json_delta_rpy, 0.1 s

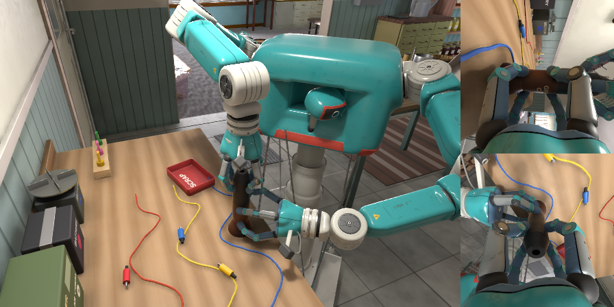R 521 -65 132, 0 0 -100, -42 -91 0, 33, tips 0 -25 122, 22 0 122, 0 22 122, -23 0 122. L 521 -54 54, 11 -99 -7, 72 3 70, 44, tips 0 29 122, 28 0 123, 0 -28 123, -32 0 123. Base. Camera 991 122 521, -77 -35 -53, -42 91 1

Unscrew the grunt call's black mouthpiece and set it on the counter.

{"right": {"grip": 0.12, "thumb": {"thumb_x": 0.0, "thumb_y": 3.9, "thumb_z": -4.2}, "index": {"index_x": -4.2, "index_y": 0.0, "index_z": -5.1}, "middle": {"middle_x": 0.0, "middle_y": -4.3, "middle_z": -4.9}, "ring": {"ring_x": 3.4, "ring_y": 0.0, "ring_z": -5.8}}, "left": {"grip": 0.23, "index": {"index_x": 0.0, "index_y": -1.0, "index_z": 1.0}, "ring": {"ring_x": 0.1, "ring_y": -1.0, "ring_z": -0.2}}}
